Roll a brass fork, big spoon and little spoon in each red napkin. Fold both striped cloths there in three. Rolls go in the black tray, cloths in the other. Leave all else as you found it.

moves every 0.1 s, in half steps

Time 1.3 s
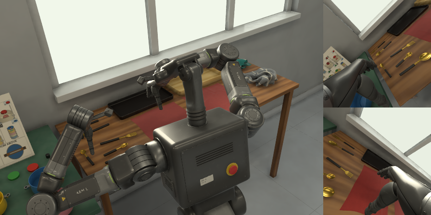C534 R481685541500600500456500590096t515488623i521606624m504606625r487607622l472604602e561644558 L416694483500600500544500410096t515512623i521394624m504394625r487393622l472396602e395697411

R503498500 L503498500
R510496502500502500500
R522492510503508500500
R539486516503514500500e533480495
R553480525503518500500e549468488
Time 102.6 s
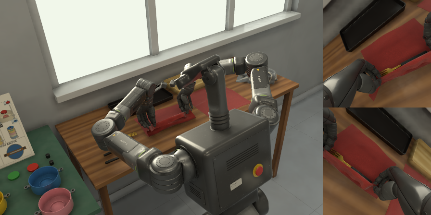C534 R519725575521589460450545574000t516545622i521557625m504554624r487552622l472554609e598658562 L477725550530589465550454426000t517456622i522443625m504445624r488447622l472445609e437681479

R495498507496500498500 L494498505
R496498504 L496498504497500497500
R499498501499500499500
R499498499499500499500 L499498499
hold
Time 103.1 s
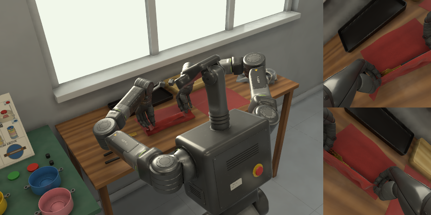C534 R518725577523587457451548573000t516545622i521557625m504554624r487552622l472554609e596658562 L476725552532587463549452427000t517456622i522443625m504445624r488447622l472445609e438681480

hold
hold
R500498500 L499498499
R499498501 L496498501
R496500504 L494500505499498499500
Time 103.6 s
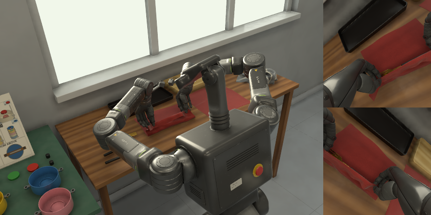C534 R518725577522587457451548573000t516545622i521557625m504554624r487552622l472554609e595658562 L476725552532587463549452427000t517456622i522443625m504445624r488447622l472445609e438681480

R494500505499500499500 L493500507
R493500507 L493502507499500499500
R494500508499500499500 L491500508499500499500
R494500508499500499500 L491500508
R494502508497500500500 L491500508499500499500
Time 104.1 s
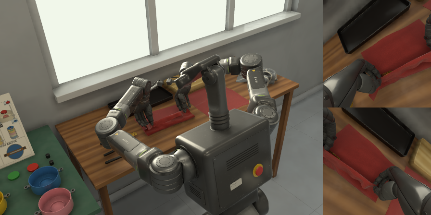C534 R516726580523587456452550572000t516545622i521557625m504554624r487552622l472554609e593659563 L474725554533586462549450429000t517456622i522443625m504445624r488447622l472445609e439682482

R493502507497500500500 L490502509499500499500
R493502507499500499500 L490502509
R494502508499500499500 L491504508499500499500
R494502508499500499500 L493504507
R494504508 L493506507
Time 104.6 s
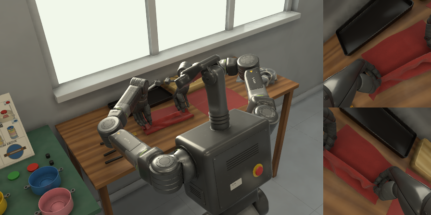C534 R514727582524585454452552571000t516545622i521557625m504554624r487552622l472554609e590660563 L472727557535585461548448429000t517456622i522443625m504445624r488447622l472445609e441682483

R494506505 L493506507
R496508504 L493508507
R496506504 L493508507
R496506504 L494508505500500500500
R496504504 L494506503
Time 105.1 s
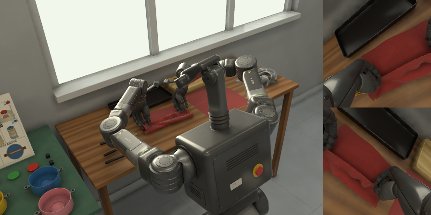C534 R513730584524585454452552571000t516545622i521557625m504554624r487552622l472554609e588662563 L470729560534585461548448429000t517456622i522443625m504445624r488447622l472445609e443683485

R497504503 L496504501
R499502501 L497502500
hold
L499500499
hold
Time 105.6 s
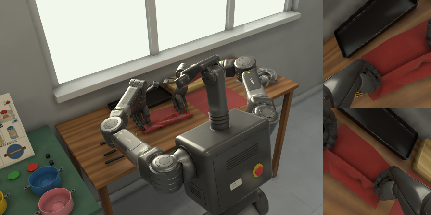C534 R513730585524585454452552571000t516545622i521557625m504554624r487552622l472554609e587662564 L470730560534585461548448429000t517456622i522443625m504445624r488447622l472445609e444683485

hold
hold
hold
Rt501506498i499494498m501500500r500502500l500501500 Lt500494497i499506498m500500501r500499500l500498500
Rt500497500i499499499m500503500r500506500l500505500 Lt499503501i499501500m500497501r500495500l500495500
Rt499489502i500503500m500506501r500509500l501506500 Lt499510502i499497500m500495501r500493500l500494500
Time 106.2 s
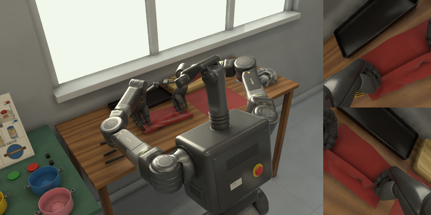C534 R513730585524585454452552571000t516545622i521557625m504555624r487554621l472556609e587662564 L470730560534585461548448429000t516457622i521443625m504444624r488445622l472443609e444683485

Rt499487502i500504500m500506501l501507500 Lt499511503i500496501m500495501r500493500l500493500
Rl500505500 Lt499509502
hold
Lt500501500
Rt500500501
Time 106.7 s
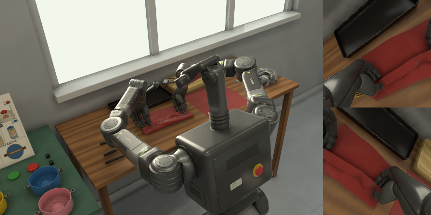C534 R513730585524585454452552571014t515532624i521561625m504561625r487561622l472563609e587662564 L469730560534585461548448429013t515468625i521439626m504439625r487438622l472436609e444683485

hold
Rt500501500
hold
R497496500t500499499i500501500m500501500r500501500l500501500 L499496499t500501500i500499500m500499500r500499500l501499500
R494494503t500499500 L497494503501500501500
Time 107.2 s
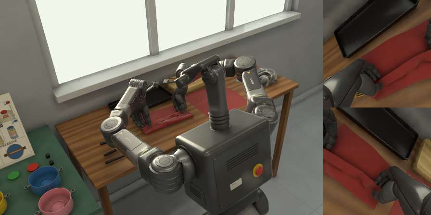C534 R512730585524585454452552571014t515532624i521562625m504562625r487562622l472564609e587662564 L469730561534585461548448429014t515468625i521439626m504439625r487438622l472436609e444683485

R493492507503500500500t500497500i500502500m500502500r500503500l500503500 L493490507t500503500i500497500m500497500r500498500l500497500
R491488511506500503500m500502500 L489488512503500503500r500498500l500498500
R489484515507500505500t500496500i500504500m500504500r500504500l500504500 L488484516507500505500t500504500i500497500m500497500r500497500l500497500
R486482518511500506500 L489482521512500508500i500497500m500497500r500497500l500497500
R485480519517498509500t500496500i500504500m500504500r500504500l500504500 L489480521516500512500t500503500i500497500m500497500r500497500l500497500
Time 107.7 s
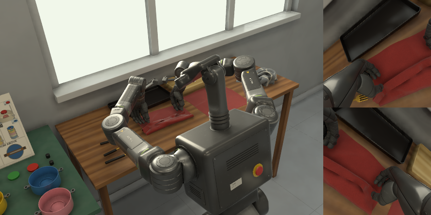C534 R510728589522588458451547573022t515528624i521565625m504565625r487566622l472568609e585662563 L467728565531588464550453427022t515472625i521435626m504435625r487435622l472432609e445681486

R486478518522498512500t500497500i500503500m500503500r500503500l500503500e510484496 L488480519519502515500t500504500i500496500m500496500r500496500l500496500
R491478519523500514500t501496500i500504500m500504500r500504500l500504500 L488480519522502518500
R491478519526500514500t501496500i500504500m500504500r500504500l500504500 L488480519522500518500t500504500i500496500m500496500r500496500l500496500
R491482519528500516500t500496500i500504500m500504500r500504500l500504500 L489482521522500518500
R491486519530498516500t500496500i500504500m500504500r500504500l501504500 L488486522523500520500t500505500i500496500m500495500r500495500l500495500e492488494
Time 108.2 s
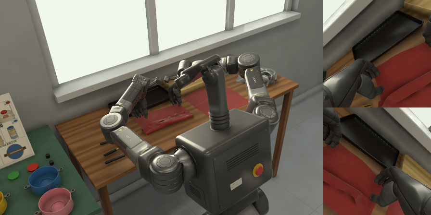C534 R506723596510597480445522581034t515522624i521572625m504572625r487572622l472574609e590658563 L463723572516597482555476420033t515477624i521429626m504429625r487429622l472427610e443679485

R491492517529500514500t500496500i500504500m500504500r500504500l501504500 L489492521524502521500t500503500m500497500r500497500l500497500
R491498514526500511500t500496500m500503500 L491498519523500520500t500504500i500496500m500496500r500496500l500496500
R494498511524500511500t500497500i500503500m500503500r500503500l500503500 L491500517520500517500
R497502508518498508500 L492502512515500513500t500503500i500497500m500498500r500498500l500497500
R497500506511500506500i500501500m500501500r500501500 L495500507511500509500
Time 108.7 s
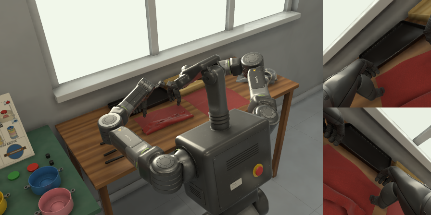C534 R505724600501600498444502583043t515518624i521576625m504576625r487577622l473579609e594658562 L460724577502600498556497417042t515481624i521425626m504425625r487424622l472422610e442678484

R499500501506500503500 L497498503507500505500m500499500r500499500
hold
hold
hold
R500500497i500499500m500499500r500499500l500499500 L500502497i500501500m500501500l500501500
R500504497t500501500i500498500m500498500r500498500l500498500 L500506497t500499500r500502500
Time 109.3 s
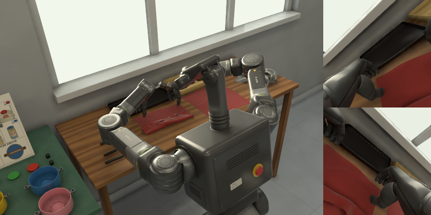C534 R504724600500600501444499583043t515518624i521576625m504576625r487576622l473578609e595659562 L460724578500600501556501417043t515482624i521424626m504424625r487423622l472421610e441678483

R499508499t500505500m500499500 L500510497i500502500m500502500l500502500
R497512497t500502500m500498500r500498500 L500512497t500497500i500503500m500502500r500503500
R497514497t500503500i500499500l500498500 L499516499t501495499i500503499l500502500
R500518497t501507499i500496500m500497500r500498500l500498500 L499518499t500498500i500502500m500502500r500502500
R501516499t500499500i500500501m500499500l500498500 L499516499t500497500i500502500l500502500
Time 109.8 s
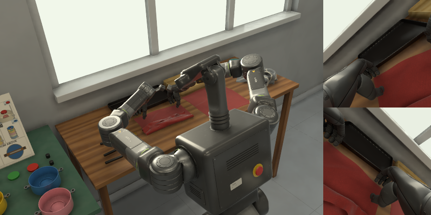C534 R504728600500600500444500583036t515523624i521573625m504573625r487574622l473576609e594661563 L460728578500600501556500417036t515478624i521428625m504427625r487427622l472424610e441681484

R500514497t500504500i500497500m500498500r500498500l500498500 L501514499t500493499i500505499m500503499r500501500l500502500
R499508499t499498501i500499500 L501512499t500498500i500501500m500501500r500501500
R499506499 L500508497t500501500
Rt500498500
R500500497
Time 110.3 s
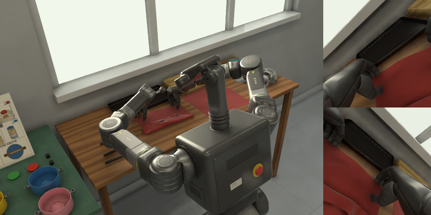C534 R504731600500600501444499583034t515522624i521571625m504571625r487572622l472574609e593662563 L460731578500600501556501417034t515477624i521429625m504428625r487428622l472426610e442682484

hold
L499498499
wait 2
R500498497 L500498497
R500502497 L500502497
R500504497 L500506497
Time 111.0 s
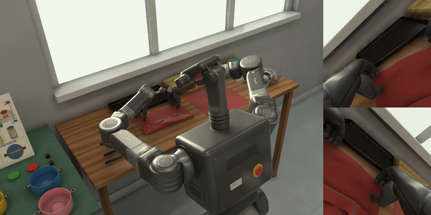C534 R504731600500600501444499583034t515522624i521571625m504571625r487572622l472574609e594662563 L460731578500600501556501417034t515477624i521429625m504428625r487428622l472426610e442683484

R500506497 L500506497
R499506499 L500506497
R497506497 L500506497
R500508497 L500508497499500501500
R500508497
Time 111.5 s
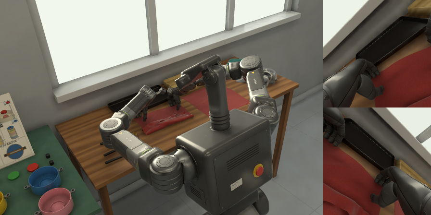C534 R504732600499600501444499583034t515522624i521571625m504571625r487572622l472574609e593663563 L460732578499600501556501417033t515477624i521429625m504428625r487428622l472426610e442683484

Lt500501501
L497508497
Rm500501500
Lt500502500i499499500
Rt501500501i500501500
Rt501502500i500499500m500499500r500499500l500499500 Lt500501500r500502500l501502500
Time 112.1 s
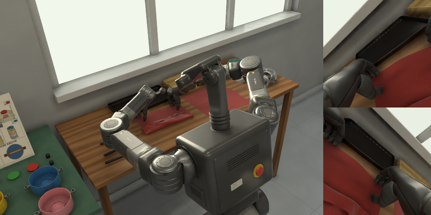C534 R504732600499600501444499583034t515522624i521571625m504572625r487572622l472574609e593663563 L460732578500600500556501417034t515477624i520429625m504429625r487428622l472426610e442683484

Rt501506500i500497500r500494500l500494500 L499508496t500494499i500503500m500502500r500506500l501506500
R502508496t501513498i500493499m500497500 L500508494t501487498i500506499m500503499
R502506496t502518496i500491498m500495499r500495500l500495500 L500506494t501482496i500509498m500504499
R502506496t502517496i500492498m500495499r500497500l500497500 L500506494t501485496i500508498m500504499r500502500l500502500
R503504494t501511497i500494499m500495499r500496500l500496500 L500506494t501491497i500506499m500504499r500502500l500503500
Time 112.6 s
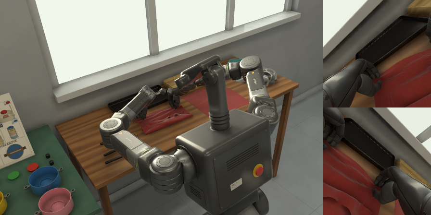C534 R504732600500600501444499583012t516537621i521563624m504566624r487565622l472567609e593663563 L460733578499600501556501417012t516462621i520437623m504433624r487434622l473431610e442683484

R503504492i500495500m500496500 L502504493t501495499i500504500m500503500r500503500l500503500
R505504493t500503499i500496500r500497500l500497500 L503504492i500503500m500502500r500503500l500503500
R503504494t500503499i500496499m500497500r500497500l500497500 Lt499512505i501495502m500498502r500501500l500500499
R503506494r500497500l500497500 L502506493t499511504i500495502r500501500l500502500
R499498499500500500500t500502500m500498500r500497500 L499498499500500500500t499502501i500499501m500500501r500502500l500502500
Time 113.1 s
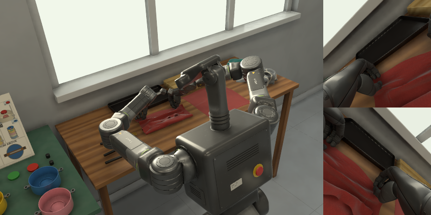C534 R505733600499600501444499583000t516544620i521556623m504561623r487560622l472562609e594663563 L461732577499600501556501417012t516464623i521438624m504435624r487437622l473435609e442683483

Rl500498500 Lt500491497i500504499m500503500l500503500
Rt500502500i500498500r500498500 Lt501488496i500506498m500503499r500502500
Rm500499501l500498500 Li500505499m500503500r500502500l500502500
Rt500502500i499498500 Lm500502500
Rt499486504i500509502m500505502r500506500l500506500 Lt499516505i500494503m500498502r500496500l500496500
